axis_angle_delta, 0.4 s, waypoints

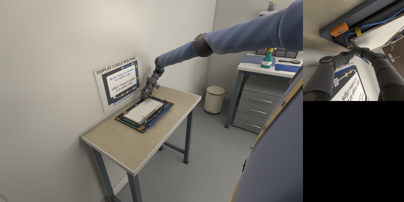R 970 -359 864, -5 83 -56, -90 20 38, 30, tips 0 -9 175, 15 8 176, -15 78 178. Base. Camera 164 330 1468, 61 -59 -52, -72 -70 -5

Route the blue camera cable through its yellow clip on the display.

position: 0.2 -0.1 -0.4; rotation: 0.89 0.37 0.27 5.7; gripper: 2.7; thumb: 0.0 0.2 0.0; index: 0.0 -0.2 -0.1; middle: 0.0 0.0 0.0
base: 0.0 0.0 0.0
